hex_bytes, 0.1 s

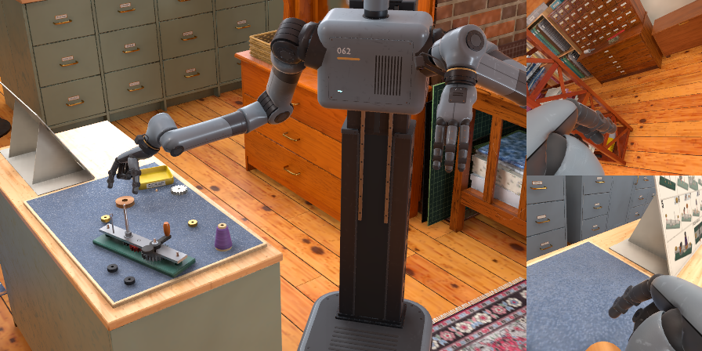R -450 1024 1965, -19 90 -38, -82 7 57, 51, tips 16 1 124, 28 93 126, 6 44 75, -13 41 66. L 352 653 1369, 1 100 0, 28 0 96, 96, tips 17 13 122, 29 -106 123, 6 -107 125, -18 -107 121. Base. Camera 1094, -1 45 89, 100 3 0

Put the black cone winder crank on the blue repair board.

8008008008008008004908057E17F580481C7F5800800800800800800800800800800800800000800800800800800800800800800800800800800800800
